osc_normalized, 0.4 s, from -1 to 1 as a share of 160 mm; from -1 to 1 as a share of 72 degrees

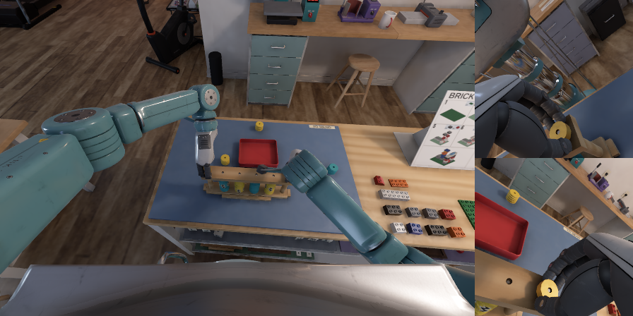R 399 -166 157, 0 0 -100, 91 -42 0, 19, tips 16 30 124, 23 64 125, 5 63 125. L 420 98 158, 0 0 -100, 100 9 0, 19, tips 14 -30 124, 24 -64 125, 7 -65 125. Base. Head 0 56. Camera 100 0 692, 56 0 -83, 0 -100 0

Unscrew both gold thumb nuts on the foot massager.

[-0.001, -0.002, 0.006, -0.001, 0.000, 0.002, 0.92, -0.002, 0.010, -0.005, 0.003, -0.009, -0.003, 0.000, 0.000, 0.000, 0.000, 0.000, 0.000, 0.000, 0.000, 0.003, 0.91, 0.003, 0.009, 0.006, 0.000, 0.000, 0.000, 0.000, 0.000, 0.000, 0.000, 0.000, 0.000, 0.000, 0.000]
